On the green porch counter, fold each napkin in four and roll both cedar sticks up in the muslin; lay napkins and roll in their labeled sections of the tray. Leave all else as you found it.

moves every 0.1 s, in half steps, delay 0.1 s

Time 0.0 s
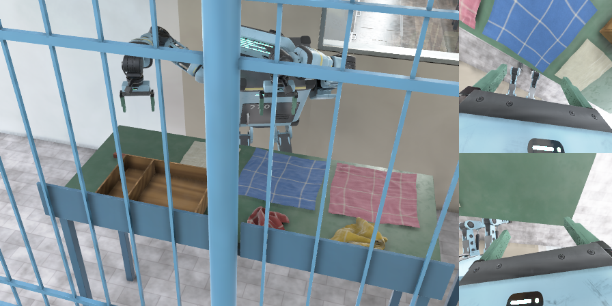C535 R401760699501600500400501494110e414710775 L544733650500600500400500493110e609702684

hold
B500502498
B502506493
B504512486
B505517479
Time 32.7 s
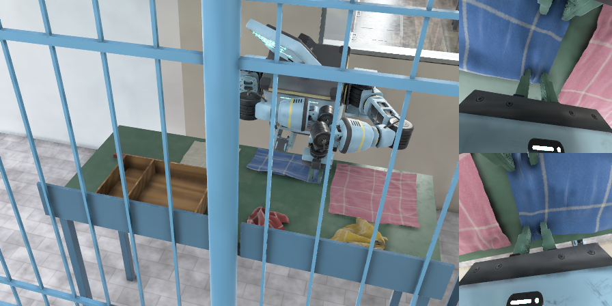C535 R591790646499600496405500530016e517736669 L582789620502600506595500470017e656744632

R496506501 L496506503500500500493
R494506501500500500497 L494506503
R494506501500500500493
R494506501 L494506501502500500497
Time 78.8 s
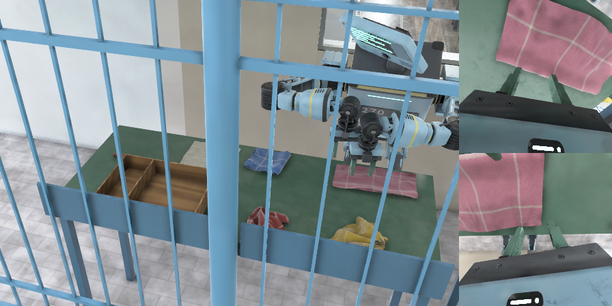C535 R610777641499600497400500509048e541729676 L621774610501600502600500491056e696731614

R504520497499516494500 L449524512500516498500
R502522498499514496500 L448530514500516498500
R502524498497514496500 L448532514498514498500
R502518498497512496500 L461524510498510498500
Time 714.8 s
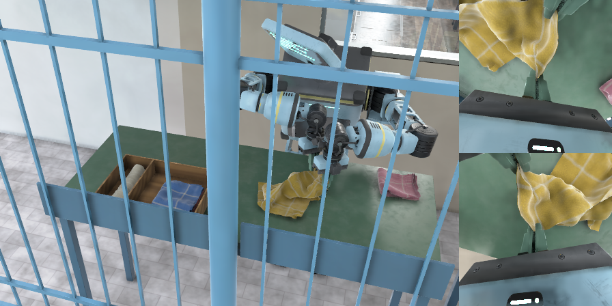C535 R577770611502599490405498467003e502708638 L585770585496600504594502533002e662727596

R527522506502506498500 L523528504504506499500
R525526506504508497500 L521526505502506500500
R523526506 L519526505502506500500
R523524506502506500500 L519526505502506498500
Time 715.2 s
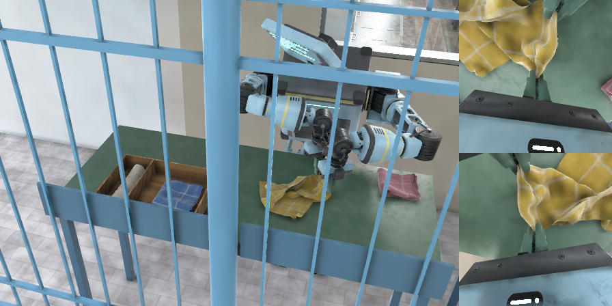C535 R583776612502600491404499472003e508709636 L590776587497600506596501528002e667731597

R521522507 L521524505502504498500
R519522505 L521524505
R519524505 L519524505
R519524505 L519522505
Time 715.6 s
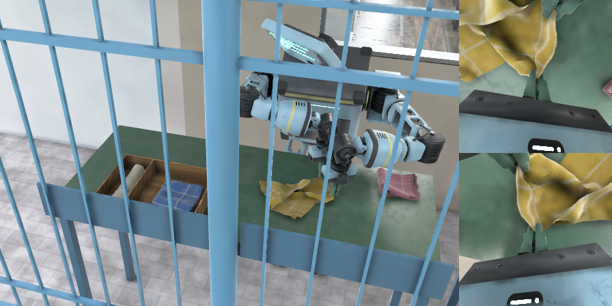C535 R588781613502600492403500475003e512712634 L594781588498600508597500525002e670734597

R517518503 L515518506
L509510503
R502502500
hold
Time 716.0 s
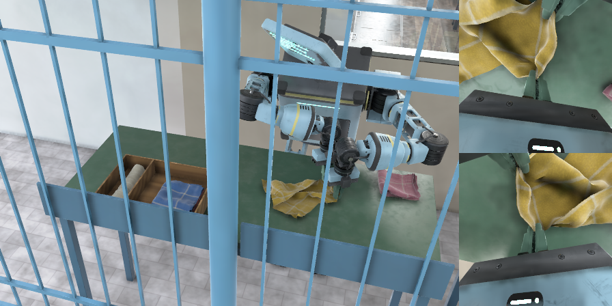C535 R591785614502600492403499475003e515714633 L597785589498600508597500525002e674736598

hold
R504500501500500500510
R507500503500500500517
R509500503
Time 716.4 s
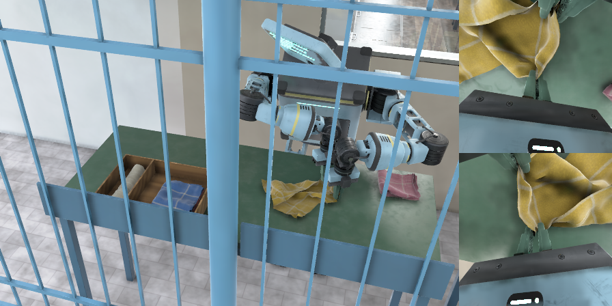C535 R591785614502600492403500475019e515714633 L597785589498600508597500525002e674736598

R509500503500500500508
R510500502
R510500500500500500507
R508500501
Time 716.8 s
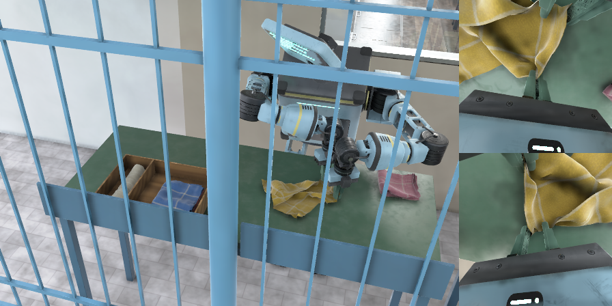C535 R593785615502600492403500475034e517714632 L597785589498600508597500525002e674736598

R507500503
R505500503
hold
hold
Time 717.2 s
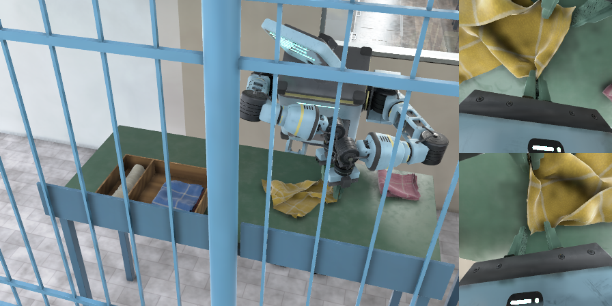C535 R594785615502600492403500475035e519715632 L597785589498600508597500525002e674736598

hold
R494470501506498499500e495484505
R488444504510494500500e487470510
R485444504510490502500e491478507
R483460505509486503503e487488506
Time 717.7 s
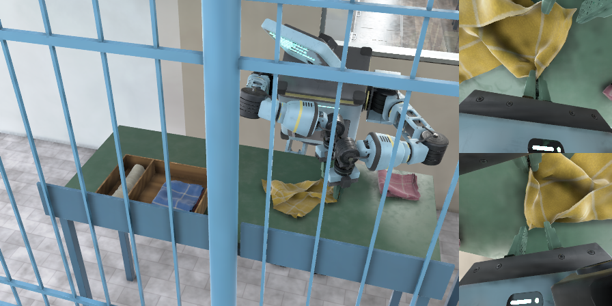C535 R593779616502600496404501473035e517711633 L597785589498600508597500525002e674736598

R476472502506482501500
R472480500502478502500
R465486497500474502500
R459486496500472500500
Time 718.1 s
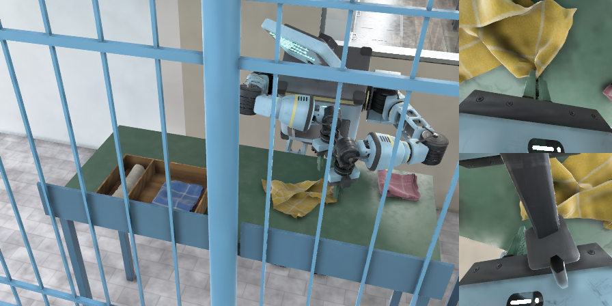C535 R588772616501600500408501460038e513710634 L597785589498600508597500525002e674736598

R452488493500472500500
R450490490500470500500
R449492486500468500500
R451492483500468500503
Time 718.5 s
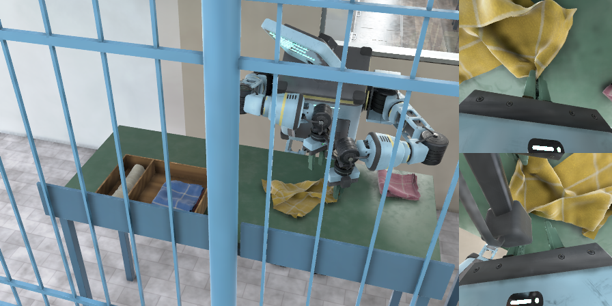C535 R579769615501600500419501441038e504710637 L597785589498600508597500525002e674736598

R454494481500466502500
R462496478500466502500e477504510
R471498472500464500500e487502506
R481500469500464500500
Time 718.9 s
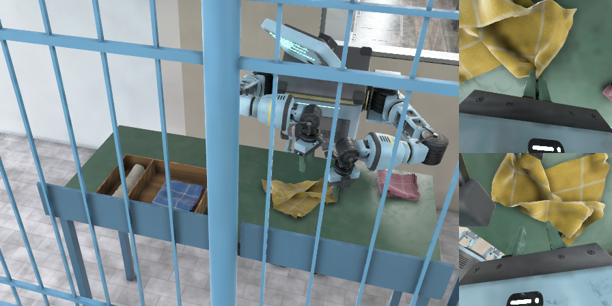C535 R569768610500600501436501423041e497712639 L597785589498600508597500525002e674736598

R485502466498464500500
R486502464498462500500
R486502460500460500500
R485502458500460502500
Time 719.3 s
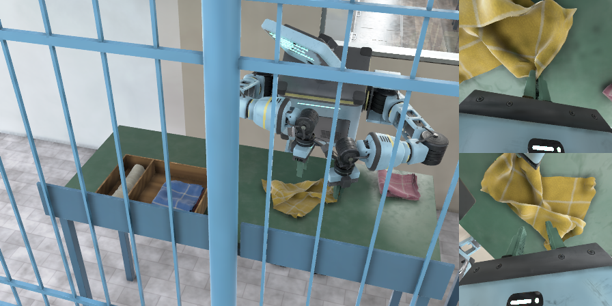C535 R565768603501600500460500408041e496714639 L597785589498600508597500525002e674736598

R485504456498462500500
R485504456498462500500
R485504458500460500500
R487504457500460500500e517502491
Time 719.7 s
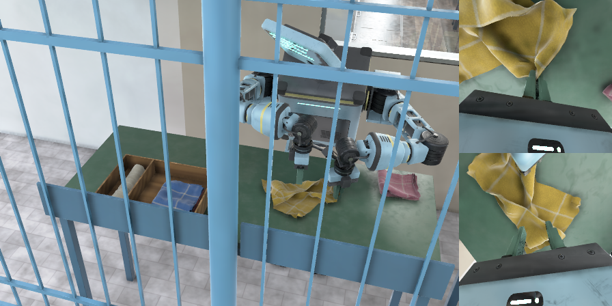C535 R562769593501600500488500401041e498717638 L597785589498600508597500525002e674736598

R488504459498462500500
R488504461498464500500
R488508465500464500500
R491506467500464500500
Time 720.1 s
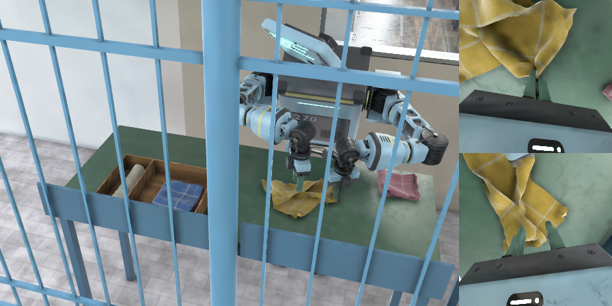C535 R560770585501600500517500401041e501719636 L597785589498600508597500525002e674736598

R493506469498466500500
R495506470498468500500
R498508472500468500500
R500508476500470502500
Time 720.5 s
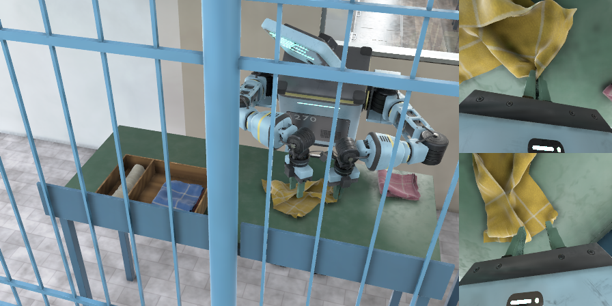C535 R558771578501600500541500409041e505721634 L597785589498600508597500525002e674736598

R504510477500470502500
R506510477498472500500
R506510477498474500500
R506510477500474500500
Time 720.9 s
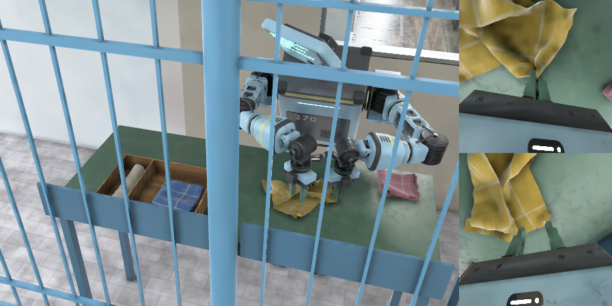C535 R559773572500600500561500421041e510723632 L597785589498600508597500525002e674736598

R509512480500474500500
R511512480500476500500
R509510480500476500500
R509508482500478500500
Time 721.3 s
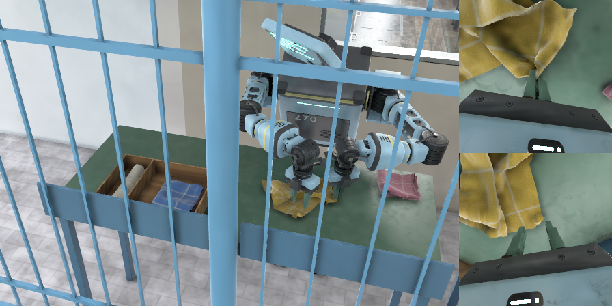C535 R561775568500600501575500434041e516725631 L597785589498600508597500525002e674736598

R506506489498486500500
hold
hold
hold
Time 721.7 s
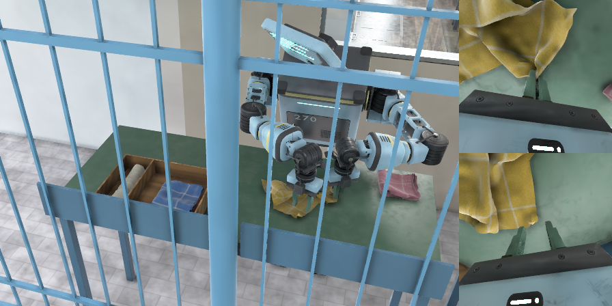C535 R562777565500600500582500442041e520726630 L597785589498600508597500525002e674736598

R498500502500510500500e496494501
R498502502500520500500e496494501
R498502502500524500500
R499502504500524500500
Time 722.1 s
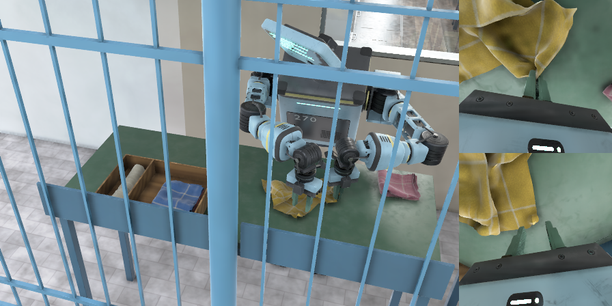C535 R562777566500600500577500437041e519725630 L597785589498600508597500525002e674736598

R499502504500524500500
R498502502500526500500
R498502502500528500500
R499504504500528500500
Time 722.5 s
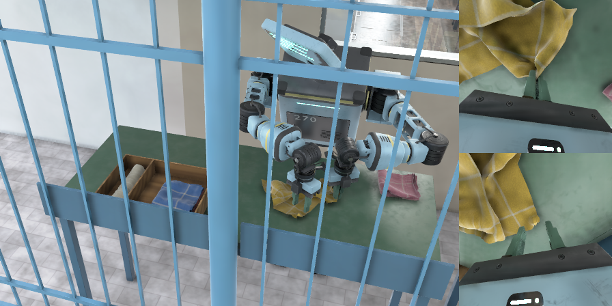C535 R562777566500600500564500423041e518725630 L597785589498600508597500525002e674736598

R499504504500530500500
R498504502500532500500e494498503
R498504502500532500500
R498504502500534500500
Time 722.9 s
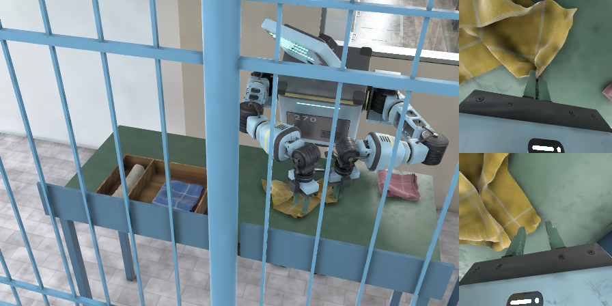C535 R561778567500600500545500411041e517726631 L597785589498600508597500525002e674736598

R498504502500536498500
R498504502500536498500
R498504500502536500500e500496502
R500506500502536500500
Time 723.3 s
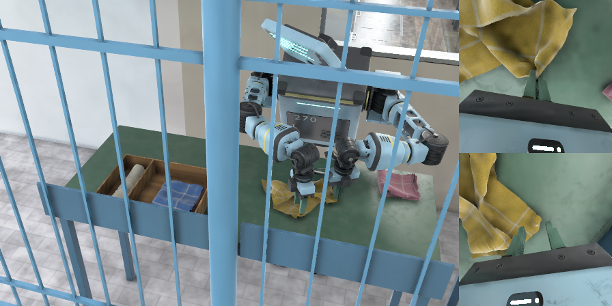C535 R561779568501600500520500402041e515726631 L597785589498600508597500525002e674736598

R502504500502536500500
R500506502502536500500
R500506500502536500500
R500506500502534500500
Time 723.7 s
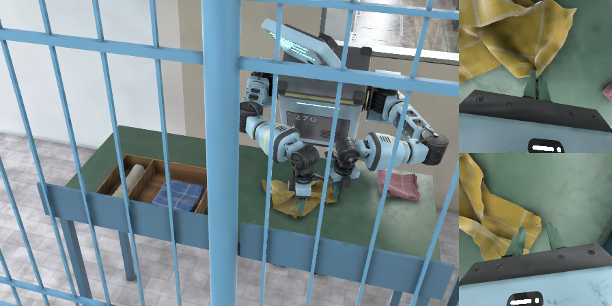C535 R561780568501600501493501400041e516726631 L597785589498600508597500525002e674736598

R500506500500532500500
R500506500500532500500
R500504500502532500500
R500504500502530500500e500496502
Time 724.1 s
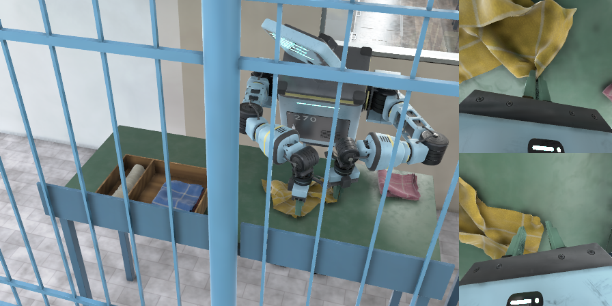C535 R561781568501600502468502405041e516727631 L597785589498600508597500525002e674736598

R500504500500528500500
R500504500500526500500
R500506500502524500500
R500506500502524500500
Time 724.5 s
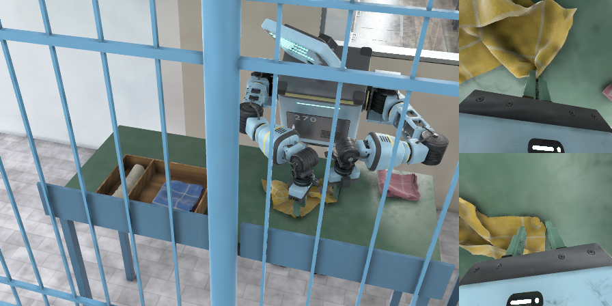C535 R561782568502600502448503414041e516727630 L597785589498600508597500525002e674736598

R500504500502522500500
R500504500500520498500
R500502500500514498500
hold
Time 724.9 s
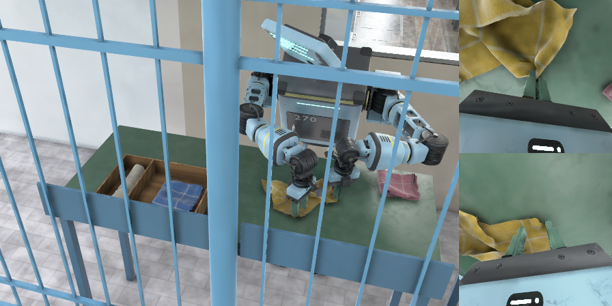C535 R561783568503600503435504424041e516728630 L597785589498600508597500525002e674736598

hold
hold
R500512498
R497522494
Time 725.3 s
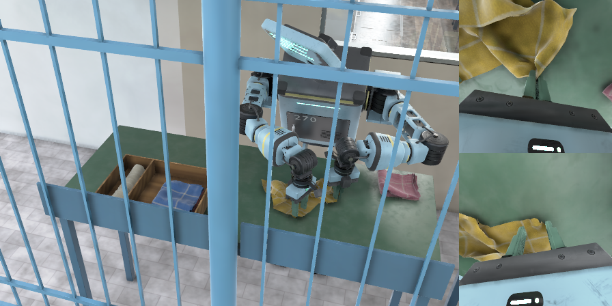C535 R561783568503600503433504426041e516728630 L597785589498600508597500525002e674736598

R497528494
R499524494
R500516498
hold
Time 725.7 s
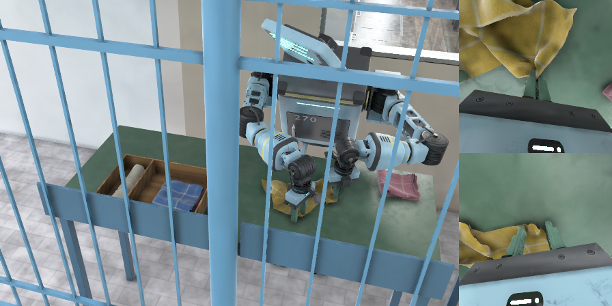C535 R561789566503600503433504426041e517731630 L597785589498600508597500525002e674736598

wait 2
R500502498
R500504500
R500506500
R500506500
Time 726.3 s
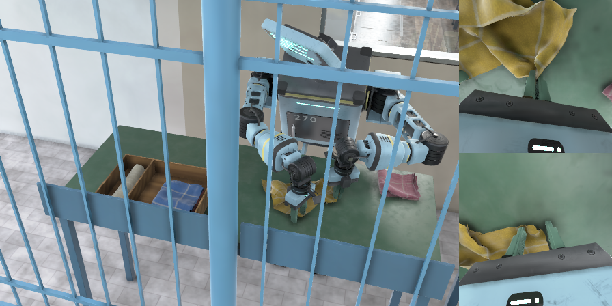C535 R560790566503600503433504426041e517732630 L597785589498600508597500525002e674736598

R500508500
hold
hold
R500506500502500500496
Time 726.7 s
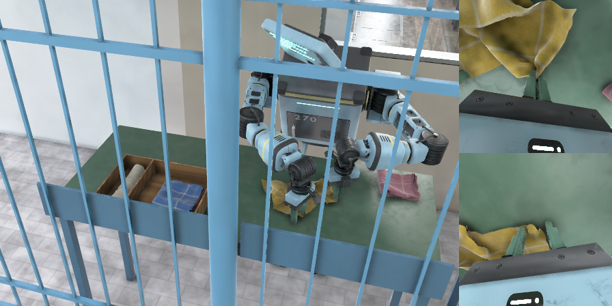C535 R560790566503600502433504426041e517732630 L597785589498600507597500525002e674736598

R500506502
R505506503502500500496
R505506505
R507506507500498498495
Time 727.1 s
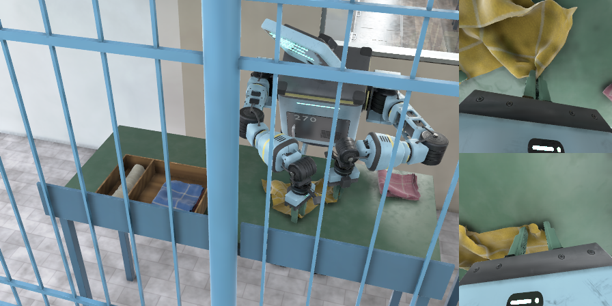C535 R560790566502600503433503426034e517732630 L597785589498600508597500525002e674736598

R507506507
R505506505502500500495
hold
R503506504500500500497
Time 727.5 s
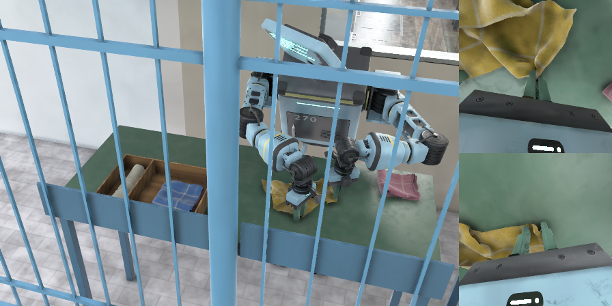C535 R561790567503600503433504426024e517732630 L597785589498600508597500525002e674736598

R505506505500500500500
R503506504500500500496
R503506504
R503506504500500500496
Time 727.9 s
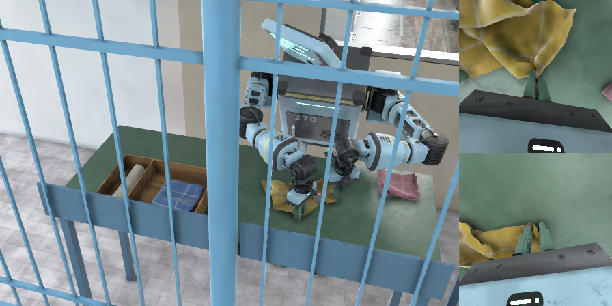C535 R562790568503600502433504426016e516732630 L597785589498600508597500525002e674736598

R505506503
R505506503502500500494
R505506507502500500494
R507506509
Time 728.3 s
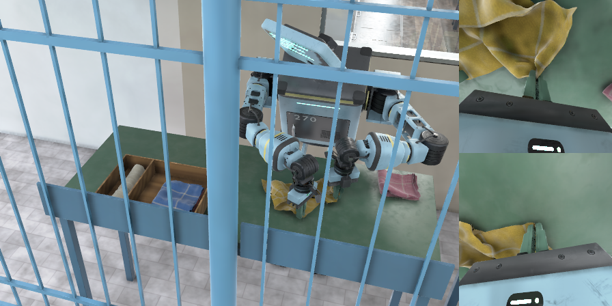C535 R563790569503600503433504426004e516732630 L597785589498600508597500525002e674736598

hold
hold
hold
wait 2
R500496502
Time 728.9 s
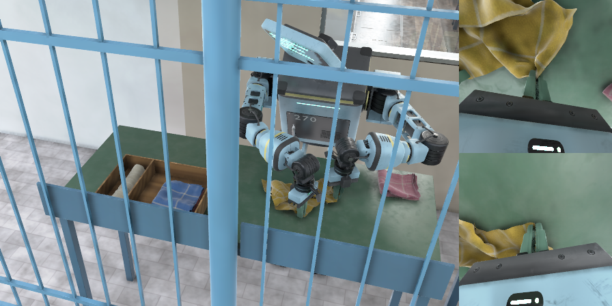C535 R563790570503600503433504426004e516732630 L597785589498600508597500525002e674736598

R501490506
R501484506500500500495
R501484506
R502490502
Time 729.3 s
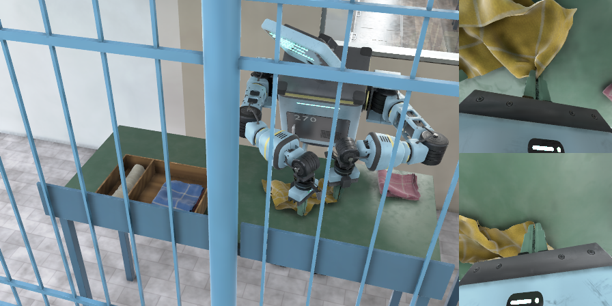C535 R563787571503600503433504426002e515731631 L597785589498600508597500525002e674736598

R502496500
hold
hold
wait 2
R497490505498510500500 L499490496498504500500
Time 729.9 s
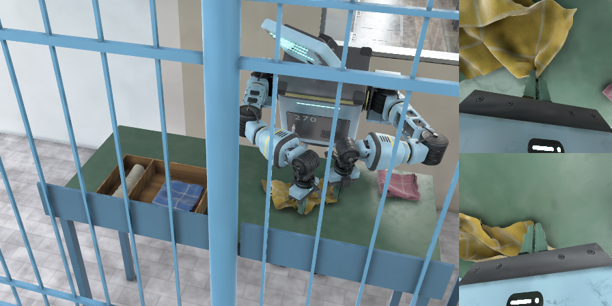C535 R564786571503600503433504426002e515730631 L597785589498600508597500525002e674736598

R491480507498518502500 L499480494496508501500
R487470510498522502500 L497474494496510501500
R488468512500524502500 L499472492496510499500
R488464514500528502500 L498468490496512499500
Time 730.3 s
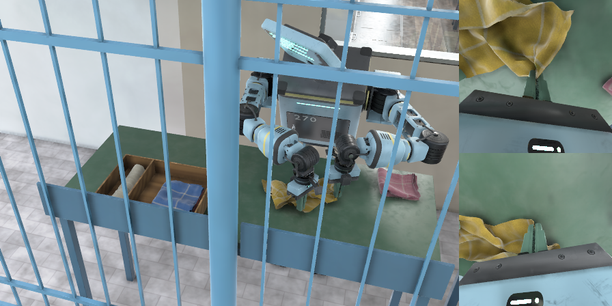C535 R562783572502600502426502433002e512728631 L597781588498600506598500521002e673735598

R486462514498530502500 L496464490494512499500
R482456517498532502500e477468510 L496458490494514499500
R481452519498534502500e476464512 L496454488494514499500
R481450519498534502500 L496452488494516499500
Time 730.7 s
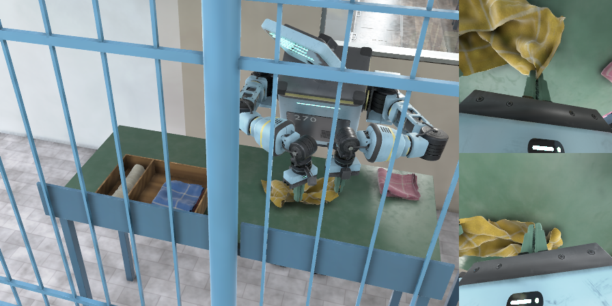C535 R559774575500600500413501451002e508723633 L597774586500600501599500511002e672730598

R483450521496532501500 L496452488496516501500
R483450521496532499500 L496450488496516501500
R481452521498530500500 L496450488496514501500
R483454521498528500500 L496454490496514501500e494470501
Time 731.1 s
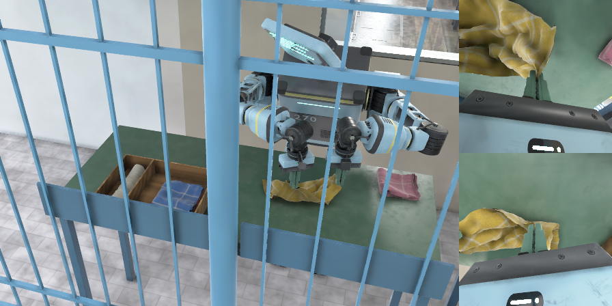C535 R555763580500600498403499474002e502716636 L596763583500600498600500500002e670725598

R485456519496526501500 L496458490496514501500e495462505
R487458518498524500500 L496458490498512500500e495454507
R488462516498520500500 L497462492498510500500
R491478509498512500500 L497478496
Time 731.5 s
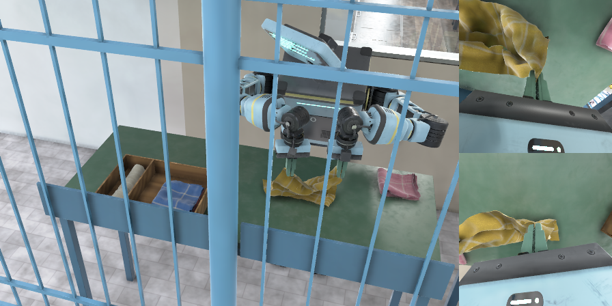C535 R552754584499600496400498494002e498711640 L595753581499600496599501490002e669717598

hold
hold
hold
hold
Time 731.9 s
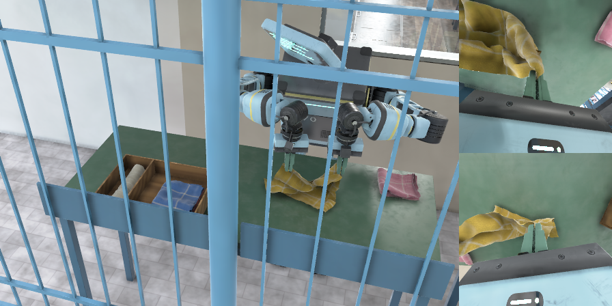C535 R550751585498600495400498499002e496709641 L595750581499600495599501487002e668715599

hold
hold
hold
hold
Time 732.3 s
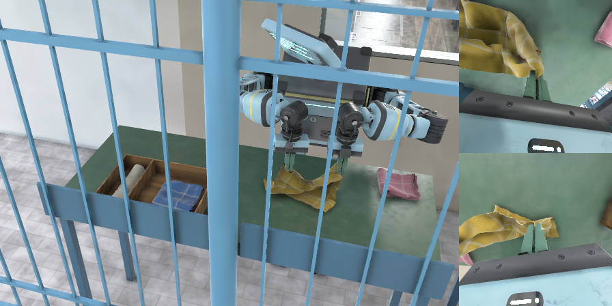C535 R550751585498600495400498499002e496709641 L595750581499600495599501487002e668715599

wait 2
R500496502500502500500 L500496500
R495482505498506500500e495484509 L502482498498504500500
R489464510496512499500e488474516 L501464496496508501500
R488454514496514499500 L501452494496510501500e502464510
